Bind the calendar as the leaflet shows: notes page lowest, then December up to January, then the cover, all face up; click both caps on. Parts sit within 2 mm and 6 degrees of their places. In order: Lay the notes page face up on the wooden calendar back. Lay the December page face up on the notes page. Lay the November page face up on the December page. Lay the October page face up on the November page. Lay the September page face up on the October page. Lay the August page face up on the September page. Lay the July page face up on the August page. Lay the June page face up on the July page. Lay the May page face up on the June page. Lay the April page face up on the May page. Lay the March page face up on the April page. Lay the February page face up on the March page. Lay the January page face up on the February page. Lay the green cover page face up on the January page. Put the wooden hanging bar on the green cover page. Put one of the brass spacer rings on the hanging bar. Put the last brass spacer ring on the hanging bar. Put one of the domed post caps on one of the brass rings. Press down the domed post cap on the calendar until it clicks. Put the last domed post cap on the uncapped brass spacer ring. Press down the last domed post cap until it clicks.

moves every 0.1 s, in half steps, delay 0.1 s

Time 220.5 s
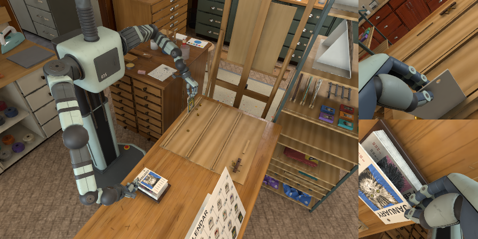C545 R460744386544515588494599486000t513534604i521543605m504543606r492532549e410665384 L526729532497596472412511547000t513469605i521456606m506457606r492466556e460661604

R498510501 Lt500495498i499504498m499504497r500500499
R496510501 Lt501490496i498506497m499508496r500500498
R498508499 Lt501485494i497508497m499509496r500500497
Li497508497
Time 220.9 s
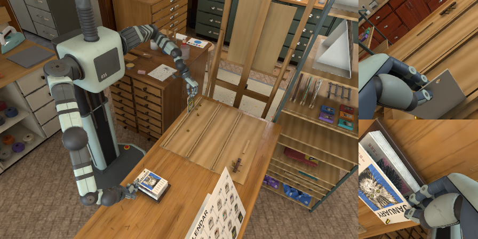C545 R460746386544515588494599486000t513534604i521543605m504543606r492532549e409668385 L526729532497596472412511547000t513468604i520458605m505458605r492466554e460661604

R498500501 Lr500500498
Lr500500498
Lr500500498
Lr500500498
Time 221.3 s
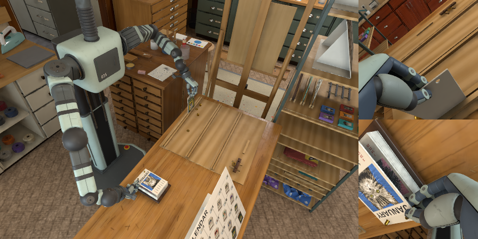C545 R460747386544515588494599486000t513535604i521543605m504543606r492532549e408669385 L526729532497596472412511547000t513466604i519459605m505459605r492466551e460661604

Lm500508496r500500498
Rt501510496i498495498m500495497 L498494501r500500498
Rt500501500i500499500m500499500 L496484501r500499498
Rt500500499i500500499m500500499 L496468499
Rt500500499i500500499m500501500 L495452495496504499500
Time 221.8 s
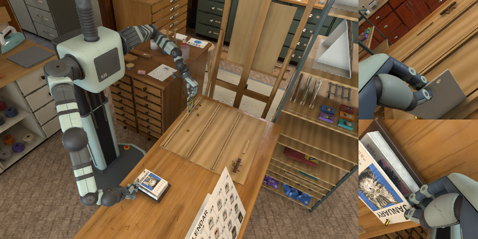C545 R460747386544515588494599486000t513533605i522544606m504543606r492532549e408669385 L526729532497596473412510547000t513468604i520458605m507458606r492466549e460661604

Ri500501500 L497452487495508497500r499499499
R498496501t500501500i500501500m500502500 L502454476489514493500
R498494499t500497500i500505500m499506500 L506458469486518490500
R499494496t500492500i499509499m500511499r500501503 L507462467486520490500
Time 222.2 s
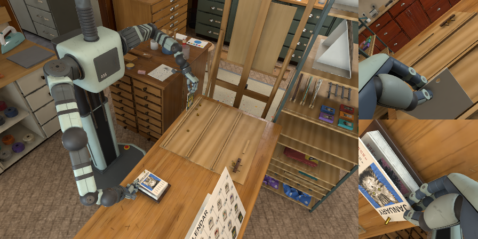C545 R460747386544515588494599486001t513532604i522545606m504545606r492532549e408669385 L526719529498595469416515552000t513468604i520458605m507458606r491465547e459660605

R499494489t500493500m501508500r500501504 L505462466486520490500e514506493
R496494484t500497500i498504500m502504500r500501504 L504462468486520490500e514506493
R495488478i499500501m501500500r500501504 L506462469486520490500e520496493
R494482469 L507464467484520490500
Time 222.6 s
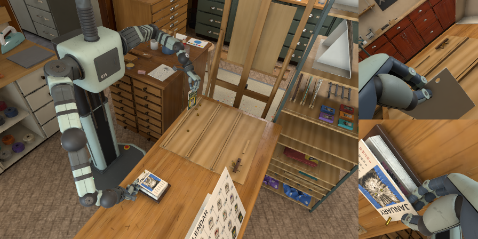C545 R460746384544515588494599486016t513525604i521554605m505554606r492533552e406670385 L528711521499591459425526561000t513467604i519459605m507460605r491464547e461661604

R506474485504506501500 L505464466484520490500
R524464525511516505500 L507464467486520490500
R542454554517524506500 L507464465486520490500
R545448564518528509500 L506468462486518492500t500486495m498508495r500499499
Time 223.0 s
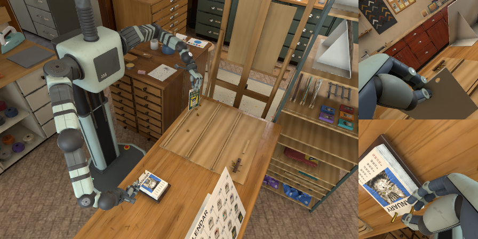C545 R462741382549512587492599490015t513526604i520553606m505553605r492533555e407667384 L530703514499587450437538568000t513466604i519459605m507460605r491464547e466659602

R545448565518530509500e553408503 L502476453486518492500
R543450565520530509500 L499482440486518490500
R541452566521528508500 L497488433486516490500
R538456560519524507500 L495492439490512491500e589396443
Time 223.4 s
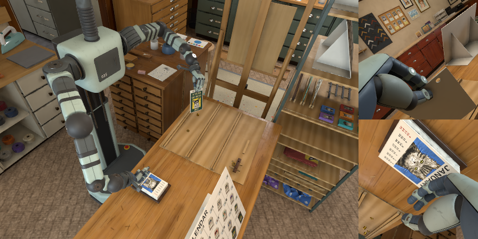C545 R473729396566504575485599507015t513526604i520553606m505553605r492533555e418647385 L531698503496581441450549571000t513468604i519458605m507459606r491463546e476653599

R539456558517524506500 L496494443492512492500e590400424
R542454561518526509500 L492494434489514493500e582438414
R545450565520528509500 L491496425486516492500e570480415
R546448568521528508500 L493494426486516492500
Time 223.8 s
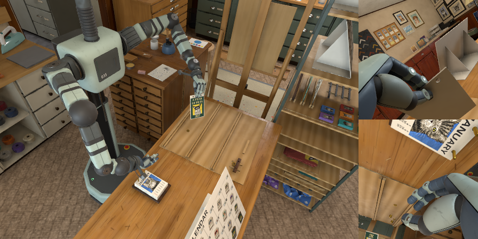C545 R483720408579499561482596524015t513526604i520553606m505553605r492533555e423635388 L531697489495577437460557572000t513468604i519458605m507459606r491463546e493635585

R548448568521528508500 L493492426486516492500
R546448568518528509500 L494492426487516493500
R546448568518530509500 L494494426488516491500
R546448568521530508500e522462535 L494494426488516491500
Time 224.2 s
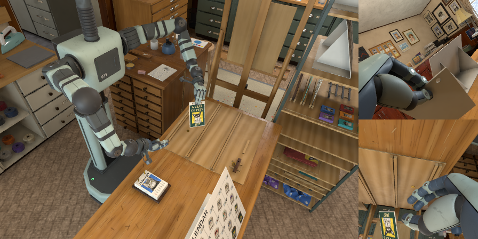C545 R494709422590497543483590541015t513526604i520553606m505553605r492533555e427625393 L530696473490571430472565570000t513468604i519458605m507459606r491463546e504636569

R547448566521528508500 L494496426487514493500
R549448566520528509500 L494494426487514493500i499507498m497509495
R550450563518526509500 L493494430490514491500
R547462550513520505500 L495494441491512494500
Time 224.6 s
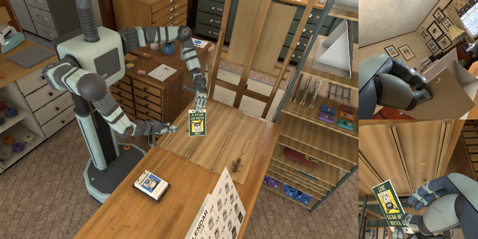C545 R504698435597498523488581557015t513526604i520553606m505553605r492533555e431617401 L530696457486565425484573567000t513468604i520458606m507459606r491463546e509641554

R542478530508512502500 L495496457493510494500i498505498m497510494
R524490512504506501500 L495498478
R505496503
L496498499
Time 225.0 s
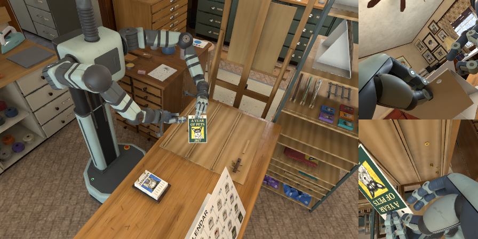C545 R513693443599500512492577564015t513526604i520553606m505553605r492533555e434614407 L529695447483562424492576564000t513468605i520459605m506459606r491463546e511645545

hold
hold
hold
R497500497
hold
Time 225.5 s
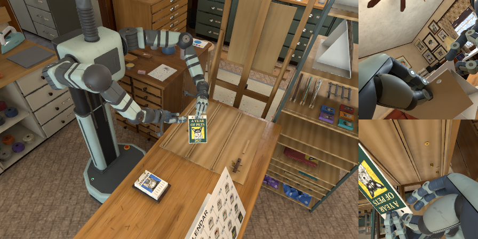C545 R513693443599500512492577564015t513526604i520553606m505553605r492533555e434614407 L529695447483562424492576564000t513468605i520459605m506459606r491463546e511645545

R497500497
R496500499
hold
hold
R503504503508502500500
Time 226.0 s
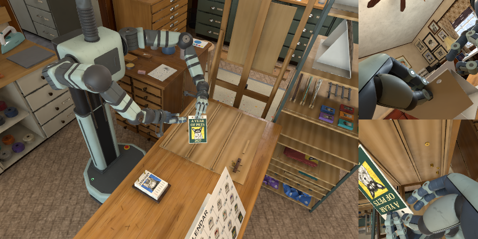C545 R513693442599500512492577564015t513526604i520553606m505553605r492533555e434614407 L529695447483562424492576564000t513468605i520459605m506459606r491463546e511645545

R512510509518504503500
R522510512518504503500
R527504509e508528494
R519500505e502520492
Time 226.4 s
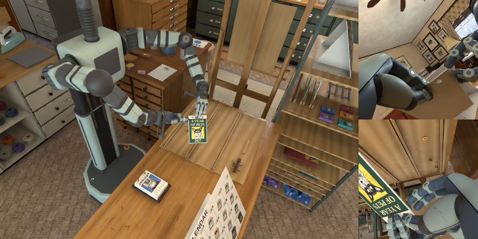C545 R516695444599500510493571570015t513526604i520553606m505553605r492533555e436618406 L529695447483562424492576564000t513468605i520459605m506459606r491463546e511645545

R506498500
hold
Lt501483493
hold
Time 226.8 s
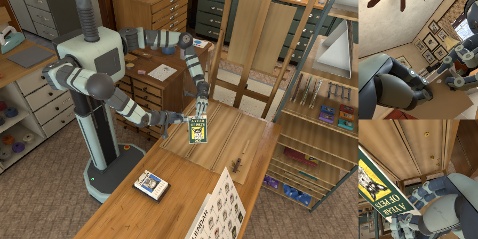C545 R519695444600500510493570571015t513526604i520553606m505553605r492533555e436621405 L529695447483562424492576564000t513468605i520459605m506459606r491463546e511645545

hold
Rt500501500i500497500m500498500
Rt500504500i500494500m500495500
Rt500504500i500494500m500495500
Rt500504500i500493499m500494499
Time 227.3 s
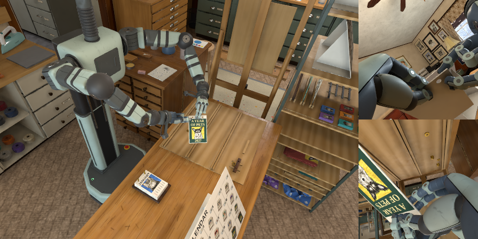C545 R519695444600500510493570571011t513527604i520550606m505551606r492533555e436621405 L529695447483562424492576564000t513468604i520458605m506459606r491463546e511645545

Rt500504500i499493499m500494499
Rt500504500i499499499m500495500
Rt500504500i499501500m500496500
Rt500501500i500498500m500500499
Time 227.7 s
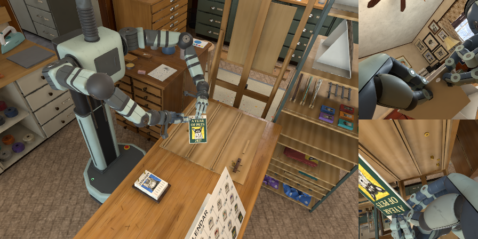C545 R519695444600501510493570571000t513531604i520544606m505545605r492533555e436621405 L529695447483562424492576564000t513468604i520458606m506459605r491463546e511645545

Rt501508497i499494498m500497497r500501499
Rt501515493i498490496m500493495r500500498
Rt502518491i497490495m499491495r500500497
Rt502517492
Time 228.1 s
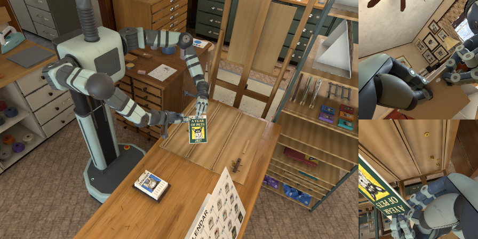C545 R519695444600500510493570571000t513534604i520544605m505544604r492534554e436621405 L529695447483562424492576564000t513468604i520458606m506459606r491463546e511645545

Ri498490496r500500498
Rm500492496r500500498
Rr500500498
Lt500483493m498509495
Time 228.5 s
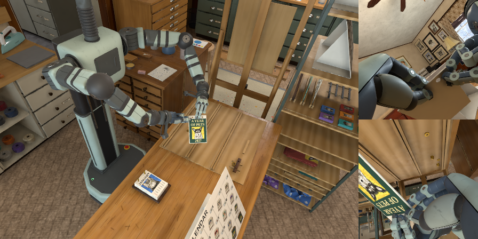C545 R519695444600501510493570571000t513534604i521543605m504544604r492534551e436621405 L529695447483562424492576564000t513468604i520458606m506459606r491463546e511645545

Rr500500498
hold
R496496499
Rr500501499
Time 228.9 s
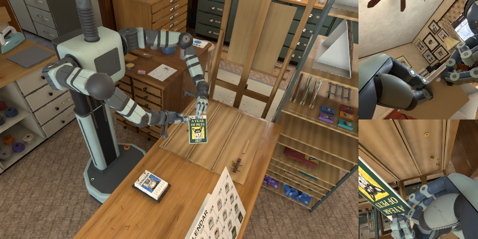C545 R519695445599501510492570571000t513533604i522542605m504544604r492534549e436621405 L529695447483562424492576564000t513468604i520458606m507459606r491463546e511645545

hold
hold
R496498499r500498501
Ri496492497
hold
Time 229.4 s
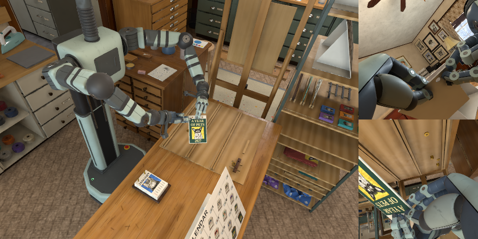C545 R519695444599501510492570571000t513533604i522543605m504544604r492533549e436620405 L529695447483562424492576564000t514468604i520458606m507459606r491463546e511645545

Rr500499500
hold
R496498499t502517493
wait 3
R495500497 L495500497t500491497i500503499m498505497
R491502494 L493502494t500499500i500499500m500501500
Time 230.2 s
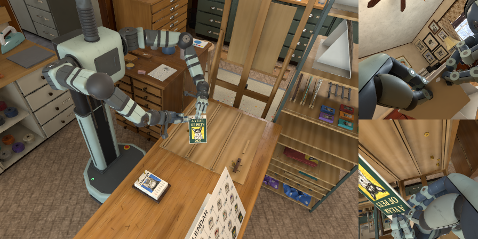C545 R519695444600501510492570571000t513534604i520543606m504544604r492532549e436620405 L529695447483562424492576564000t514468604i520458606m507459606r491463546e511645545

R490504491 L491502494t500501500m500499500
R490504491 L489502493
R488504491 L489504493t499500499i500498500m500499499
R488504491 L489502495t499501500m500499500
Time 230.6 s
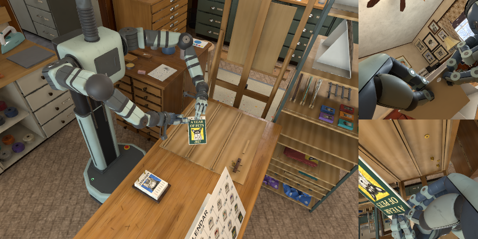C545 R518696443600501510493570571000t513534604i520543606m504544604r492532549e435621404 L528696446483562424492576564000t514470605i520457606m507458606r491463546e511645544

R488510484 L496492507t499504499i500493500m500495499
R482518475499498498500 L501482521502498501500t499509499i500486499m500489499r500501504
R465528454491488496500 L506478531510490503500t499510500i500483497m500487500r501503505
R449538435484480492500 L508480533515484504500t499511500i500486498m499487500r501502506
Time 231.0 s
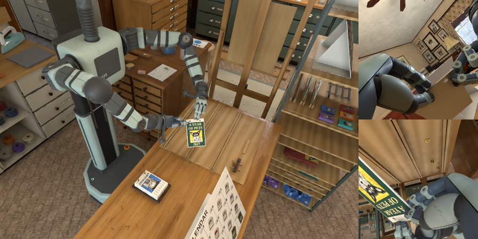C545 R516699439599500510493570571000t513534604i520543606m504543604r492532549e434623401 L528695447484563424491576564009t513474604i520452606m507453605r491464547e511644546

R441542425478474488500 L508484531519480505500t500509500i500492500m499490500r500501505
R437544424478472488500 L507488527521478506500m499494500r500500504
R439540426478472488500 L508490525521478506500t500502500i500499501
R440540429476472488500e479536476 L509492527521480506500t500499501e488466530
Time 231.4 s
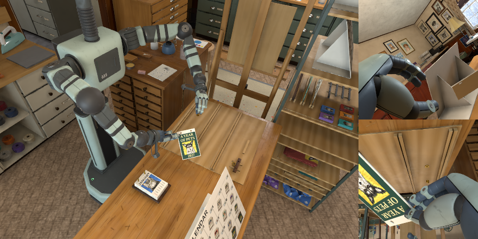C545 R505707425596496528487580558000t513534604i520543606m504543604r492532549e428629393 L530692454491572431479566572034t513485604i520438604m506439605r492466554e509634554

R440542429476472488500e479538478 L509492527521480506500t500498500
R442540429478472490500e479544478 L509490527521478506500t500498500
R441540427478472490500 L509490527521478506500
R441540427476472488500 L508492525521478506500
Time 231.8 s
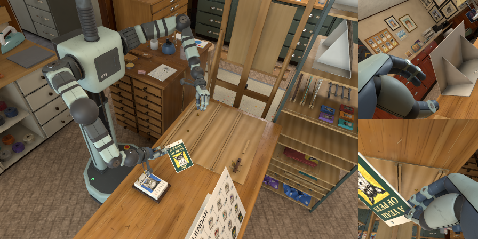C545 R492716410588495548484590540000t513534604i520543606m504543604r492532549e423636388 L533691460498581442465554577034t513484604i520437605m506438605r492466555e506626560

R442540429476472488500 L508492525521478506500
R442540429478472488500 L510492525521478506500
R442538429478472488500 L511492528521480506500
R444540430478472488500 L513490528521480506500
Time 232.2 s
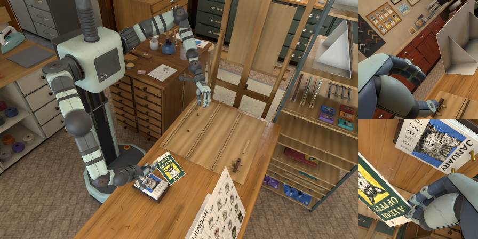C545 R480725395575497566485597521000t513534604i520543606m504543604r492532549e416647384 L536690466502589455450540577033t513484604i520438605m506438605r492466555e503619563

R447538434478472488500 L511490528521480506500
R445538434478474490500 L513492530521478506500
R447540434478476490500 L512492532521478506500
R448542437478478490500 L514490533521478506500
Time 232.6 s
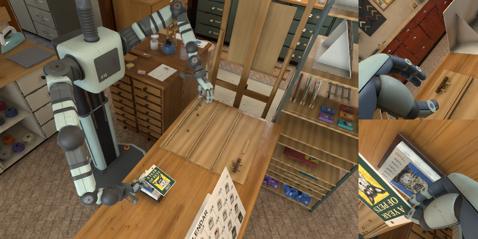C545 R468734381560504580491600503000t513534604i520543606m504543604r492532549e405666383 L539689473504595470437526573033t513484604i520438605m506438605r492466555e500611562

R463538459487486493500 L514492533521480506500
R485532488 L514492533521480506500
R499520504499498498500 L514492533521478506500
R503506505 L516492533521478506500
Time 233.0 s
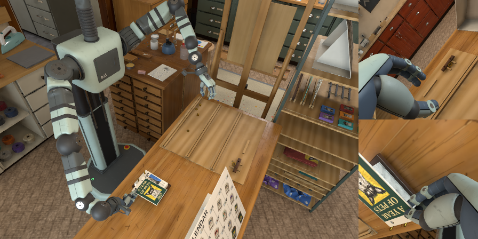C545 R460743372552509585496600492000t513534604i520543606m504543604r492532549e401677386 L542687480503599485426512566033t513484604i520438605m506438605r492466555e497604558

L513494528517482505500
L507494520514486504500
L503496513508492502500
L500496506
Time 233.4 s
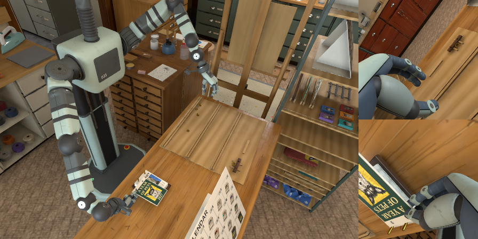C545 R460744372551509586497600491000t513534604i520543606m504543604r492532549e401678387 L545686486501600499417501556033t513484604i520438605m506438605r492466555e496599552

hold
hold
hold
hold
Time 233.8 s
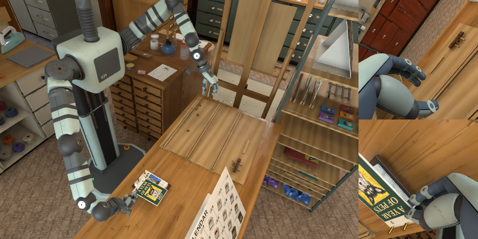C545 R461744372551509585497600491000t513534604i520543606m504543604r492532549e401678387 L545686486500600500416500555033t513484604i520438605m506438605r492466555e495598552

R499496504
R500496506
hold
hold
hold
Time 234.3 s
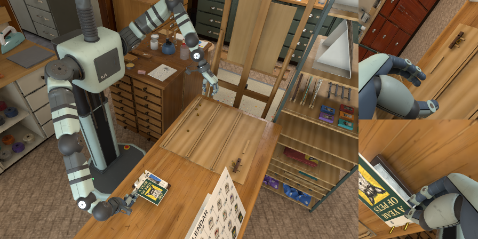C545 R461744372551509585497600491000t513534604i520543606m504543604r492532549e401678387 L545686486500600500416500555033t513484604i520438605m506438605r492466555e495598552

hold
Re502486494
Re499474487
R497496503e500472484
R498498506e502476486
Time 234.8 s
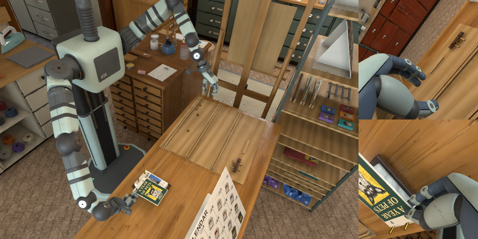C545 R461744372551509585497600492000t513534604i520543606m504543604r492532549e401675385 L545686486500600500416500555033t513484604i520438605m506438605r492466555e496598552

R498494514498502501500
R499490527495502503500
R498486539495504505500
R497484545492506506500
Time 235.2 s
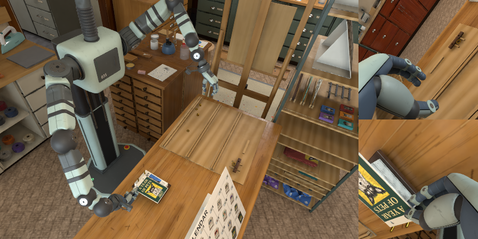C545 R461743376552511585495599490000t513534604i520543606m504543604r492532549e401666381 L545686486500600500416500555033t513484604i520438605m506438605r492466555e496598552

R495490544
R493496544498502501500
R492500537
R495500526
